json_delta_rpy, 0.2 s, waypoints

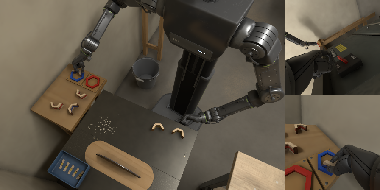R 356 -536 938, 25 17 -95, 57 -82 1, 1, tips 13 29 105, 13 49 106, 6 37 55, -9 35 50, -18 34 45. L 271 120 820, 96 -14 -26, 14 99 0, 0, tips 28 -65 79, 24 -92 102, 4 -33 53, -8 -31 49, -19 -31 46. Base. Camera 691 181 1878, -39 -30 -87, -58 81 -2

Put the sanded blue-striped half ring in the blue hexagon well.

{"right": {"position": {"x": -0.1, "y": -0.1, "z": 0.0}, "rotation": {"roll": -0.1, "pitch": -0.1, "yaw": 0.2}, "grip": 0.05, "thumb": {"thumb_x": 0.0, "thumb_y": -3.0, "thumb_z": 0.0}, "index": {"index_x": 0.0, "index_y": 1.7, "index_z": 0.2}, "middle": {"middle_x": 0.0, "middle_y": 0.0, "middle_z": 0.3}, "ring": {"ring_x": -0.1, "ring_y": -0.1, "ring_z": -0.9}, "little": {"little_x": 0.3, "little_y": 0.0, "little_z": 0.1}}, "left": {"position": {"x": 0.2, "y": 0.3, "z": -0.1}, "rotation": {"roll": 0.0, "pitch": 0.2, "yaw": 0.0}, "thumb": {"thumb_x": 0.1, "thumb_y": 0.0, "thumb_z": 0.7}, "index": {"index_x": 0.1, "index_y": 0.1, "index_z": 0.0}, "middle": {"middle_x": 0.0, "middle_y": 0.2, "middle_z": 0.5}, "ring": {"ring_x": 0.2, "ring_y": -0.7, "ring_z": 0.0}, "little": {"little_x": 1.0, "little_y": 0.7, "little_z": 0.2}}, "base": {"forward": 0.3, "left": 0.0, "turn_left": 0.0}}
